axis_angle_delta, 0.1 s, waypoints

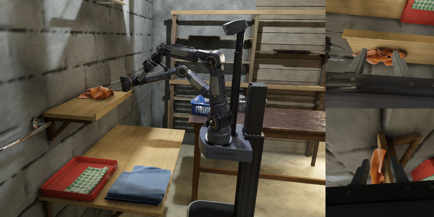R 805 -61 419, 77 62 -16, -15 -8 -99, 42. L 553 123 520, 62 0 -79, 1 100 0, 50. Base. Camera 164 1638 770, 16 -95 -27, -99 -17 2

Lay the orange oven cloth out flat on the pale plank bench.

right position: 1.3 0.8 -0.4; rotation: -0.47 -0.65 0.60 2.2
left position: -0.1 0.0 0.0; rotation: 0.69 -0.33 -0.65 0.1
base: 0.0 -0.1 0.0
